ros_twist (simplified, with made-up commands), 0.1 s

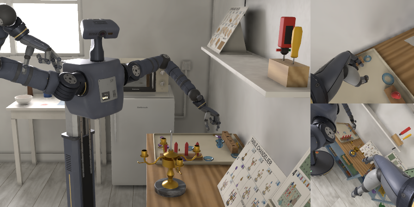R 220 -460 607, 0 0 -100, 50 87 0, 96, tips 15 -12 123, 24 106 124, 6 107 125, -10 40 66, -21 39 60. L 464 499 165, 20 -28 -94, -83 -56 0, 19, tips 15 -23 124, 15 -71 126, 7 -43 74, -10 -40 66, -22 -39 59. Base. Camera 1294 -1252 829, -56 79 -26, 81 58 1

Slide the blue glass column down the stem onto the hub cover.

right_twist: {linear: {x: 0.000, y: 0.000, z: 0.000}, angular: {x: 0.00, y: 0.00, z: 0.00}}
right_gripper: {position: 0.096}
right_thumb: {thumb_x: 0.000, thumb_y: 0.000, thumb_z: 0.000}
right_index: {index_x: 0.000, index_y: 0.000, index_z: 0.000}
right_middle: {middle_x: 0.000, middle_y: 0.000, middle_z: 0.000}
right_ring: {ring_x: 0.000, ring_y: 0.000, ring_z: 0.000}
right_little: {little_x: 0.000, little_y: 0.000, little_z: 0.000}
left_twist: {linear: {x: -0.012, y: 0.238, z: -0.113}, angular: {x: 0.02, y: 0.00, z: 0.93}}
left_gripper: {position: 0.019}
left_thumb: {thumb_x: 0.000, thumb_y: 0.000, thumb_z: 0.000}
left_index: {index_x: 0.000, index_y: 0.000, index_z: 0.000}
left_middle: {middle_x: 0.000, middle_y: 0.000, middle_z: 0.000}
left_ring: {ring_x: 0.000, ring_y: 0.000, ring_z: 0.000}
left_little: {little_x: 0.000, little_y: 0.000, little_z: 0.000}
cmd_vel: {linear: {x: 0.000, y: 0.000}, angular: {z: 0.00}}
